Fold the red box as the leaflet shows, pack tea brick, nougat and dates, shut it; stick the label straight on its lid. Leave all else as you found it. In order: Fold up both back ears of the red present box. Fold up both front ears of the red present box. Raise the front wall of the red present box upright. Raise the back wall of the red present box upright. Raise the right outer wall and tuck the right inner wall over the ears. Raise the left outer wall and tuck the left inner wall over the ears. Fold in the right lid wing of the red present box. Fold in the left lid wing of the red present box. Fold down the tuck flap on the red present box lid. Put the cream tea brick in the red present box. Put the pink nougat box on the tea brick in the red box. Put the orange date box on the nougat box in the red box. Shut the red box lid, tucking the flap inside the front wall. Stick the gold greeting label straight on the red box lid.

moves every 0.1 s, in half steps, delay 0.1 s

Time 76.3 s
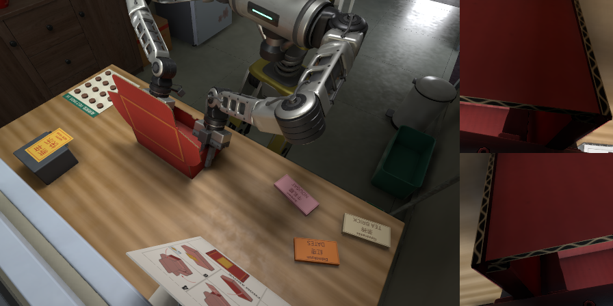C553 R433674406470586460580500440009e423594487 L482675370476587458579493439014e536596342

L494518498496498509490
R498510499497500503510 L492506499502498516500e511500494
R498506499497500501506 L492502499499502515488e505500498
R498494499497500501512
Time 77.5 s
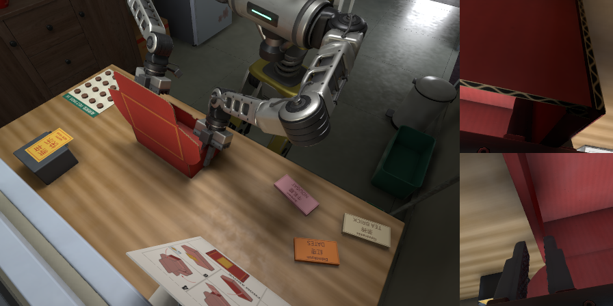C553 R433654408470586460578498437002e423584493 L481674370470587460580500440009e538595341

R458474509503538452500
R455480511503540452500
R454482508502540451500
R453482505502540451500
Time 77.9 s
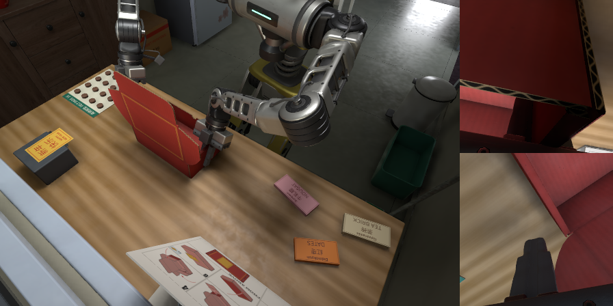C553 R423648410491594467552476418000e424582499 L481674370470587460580500440009e538595341

R452484501503540452500
R454486491503540452500
R457490479503542454500
R458492469503542454500
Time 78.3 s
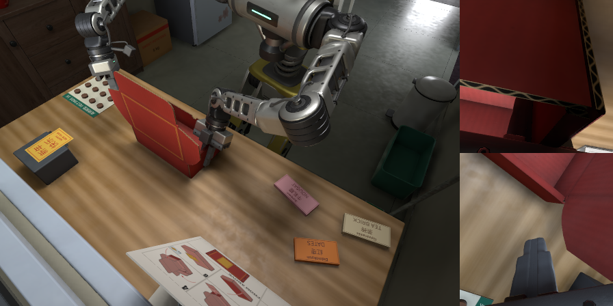C553 R413644410516593467514465407000e424584497 L481674370470587461580500440009e538595341

R463494462501540453500
R471498459501540453500
R493504457503540452500
R513506456503540452500
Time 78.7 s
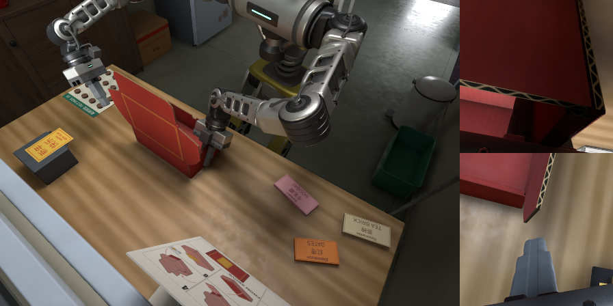C553 R406642402537584461473469409000e423588486 L481674370470587461580500440009e538595341

R528510461503542454500
R535510471501538458500e500520504
R523508485502524473500
hold
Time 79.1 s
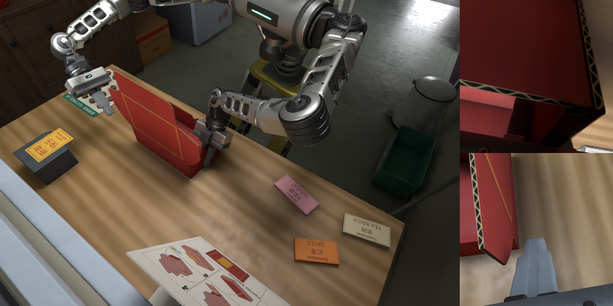C553 R412644394551570450441486421000e424594481 L481674370470587460580500440009e538595341

R501502498
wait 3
R500500500
R500498500
hold
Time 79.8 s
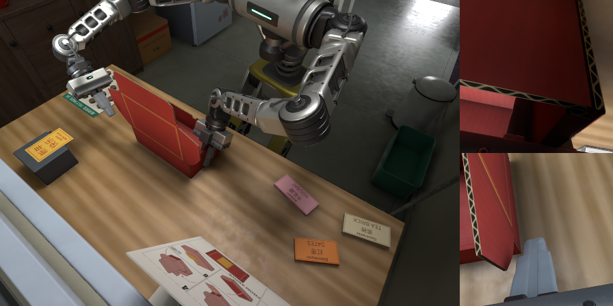C553 R413644394551569449439487422000e424594481 L481674370470587461580500440009e538595341

hold
hold
R514502531494508504500
R530500561491514507500
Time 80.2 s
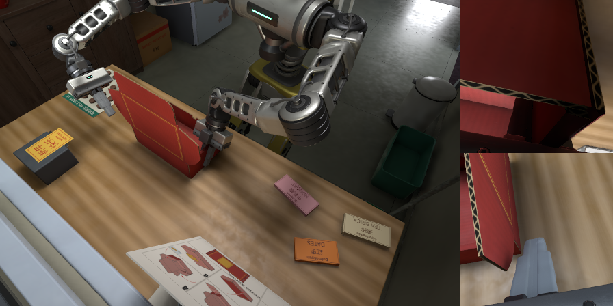C553 R413644394550569448439486422000e424594481 L481674370470587461580500440009e538595341

R541504567487518510500
R547510550486520514500
R554514532485524518500 L500508496
R558512516482526519500
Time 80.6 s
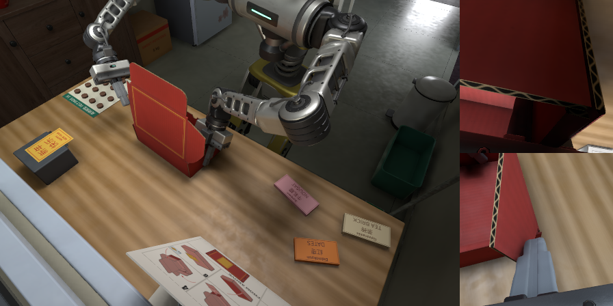C553 R422645407534568435430472434000e425593507 L481674371469586461578500438009e538595341

R551508500485522516500
R538502491489516513500e504482512
R527500485490512509500e498478499
R525500486493512508500e498484495
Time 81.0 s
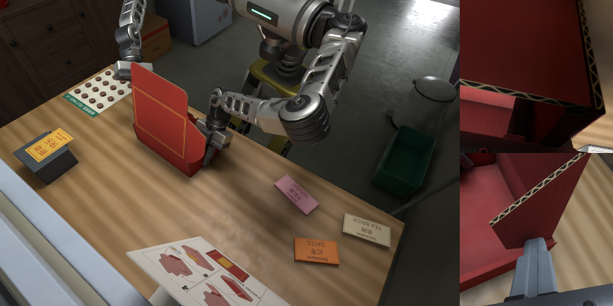C553 R431646407515563423425457450000e428590517 L481674370469586461579500438009e538595341

R525500484493512508500e497496492 Le497510503
R525496473489510506500e495518490 Le497510503
R523494464485510505500e497540486
R515494456486512503500
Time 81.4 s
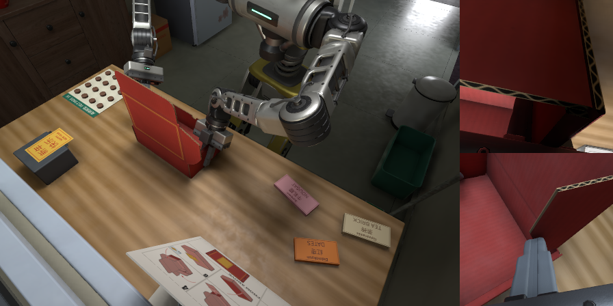C553 R436645402505557418423449461000e428590516 L481674370470587460580500440009e538595341

R507492449490508498500
R497492445493504495500
R487496446
R481500454501500503500
